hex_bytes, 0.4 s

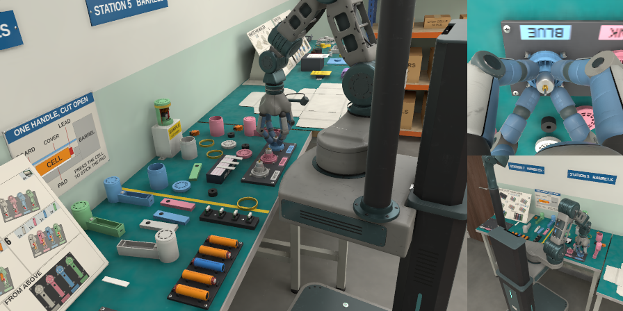R 101 543 1190, 0 100 0, -92 0 -40, 26, tips 0 -22 157, 22 0 157, 0 23 157, -22 0 156. Base. Camera 592, -4 45 89, 100 8 0

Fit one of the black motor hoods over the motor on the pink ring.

74D8BD6837FE7FE785C8E80080080080080080080080480C800800800800800800
